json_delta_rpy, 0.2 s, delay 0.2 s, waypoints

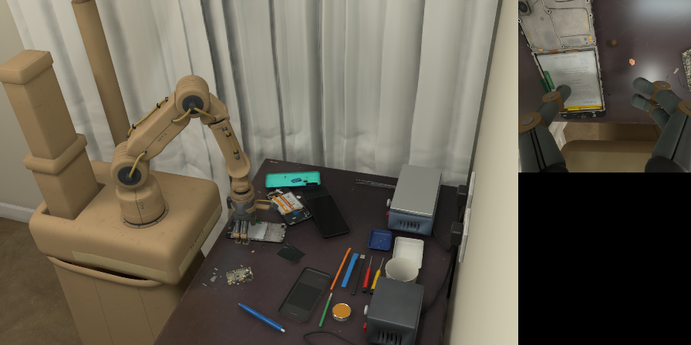R 280 116 773, 0 0 -100, 9 -100 0, 63, tips 0 -44 121, 10 34 115, -10 33 114. Camera 775 -833 1788, -34 72 -61, 93 36 -9

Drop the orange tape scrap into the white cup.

{"arm": {"position": {"x": 3.1, "y": -3.5, "z": 0.8}, "rotation": {"roll": -0.1, "pitch": -0.1, "yaw": -1.7}, "grip": 0.31, "thumb": {"thumb_x": 0.0, "thumb_y": 15.6, "thumb_z": -12.8}, "index": {"index_x": 0.0, "index_y": -16.6, "index_z": -5.1}, "middle": {"middle_x": 0.0, "middle_y": -17.0, "middle_z": -4.4}}}
